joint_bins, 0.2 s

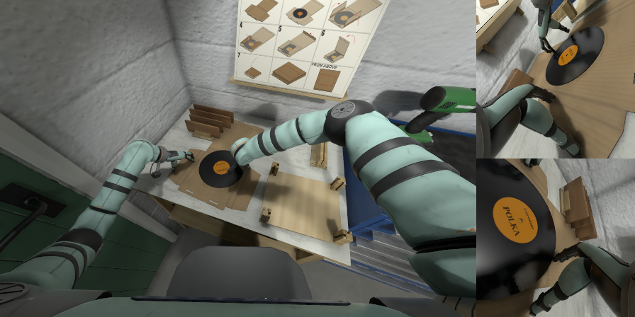R joints 93 18 -115 79 62 -58 93, 538 -13 20, 12 -32 -94, 88 46 -5, 81, tips 13 -10 103, 18 77 107, 3 90 105. L joints 22 33 -10 91 78 -81 -15, 500 253 13, 6 3 -100, -63 77 -2, 81, tips 13 10 103, 18 -89 104, 4 -90 105. Torso joints 292. Base. Head 1 49. Camera 110 3 593, 60 1 -80, 2 -100 0

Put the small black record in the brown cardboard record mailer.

126 122 129 118 132 131 121 255 128 128 128 128 130 127 128 128 128 128 128 128 128 128 128 128 255 128 128 128 128 128 128 128 129 128 128 128 128 128 128 128
